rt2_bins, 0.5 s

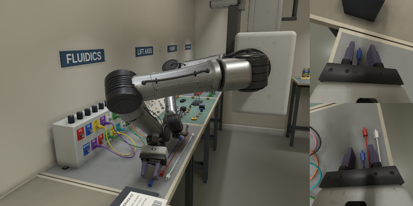R 340 -121 42, -1 -82 -57, -100 1 0, 36. L 339 306 44, -9 82 -57, 99 10 0, 35. Base. Camera 52 976 494, 35 -90 -25, -93 -36 -2

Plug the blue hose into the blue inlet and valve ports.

0 133 128 120 128 128 128 195 128 128 112 128 126 129 179 128 128 128
